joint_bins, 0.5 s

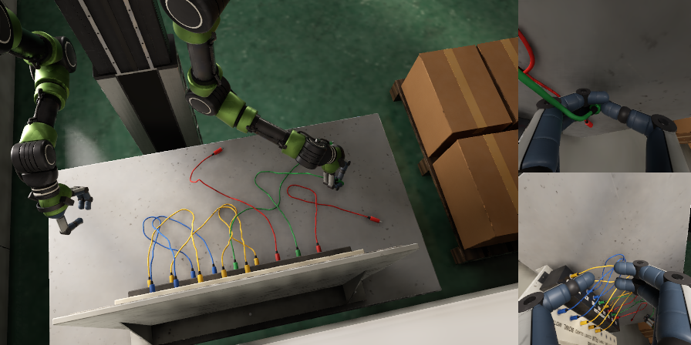R joints 3 -35 141 0 -63 -158, 320 -200 1064, 9 24 -97, -94 34 -1, 24, tips 0 -21 129, 12 20 131, -12 20 130. L joints 53 -10 89 -43 -52 -75, 296 583 875, 36 29 -89, -64 77 0, 0, tips 0 4 125, 12 -4 129, -12 -17 135. Torso joints 807. Base. Camera 724 216 2153, -37 7 -93, 19 98 0

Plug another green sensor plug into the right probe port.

128 128 128 128 128 128 49 128 128 128 128 128 128 128 128 128 129 126 124 125 133 132 0 128 129 129 128 128 128 128 127 129 128 128 128 128
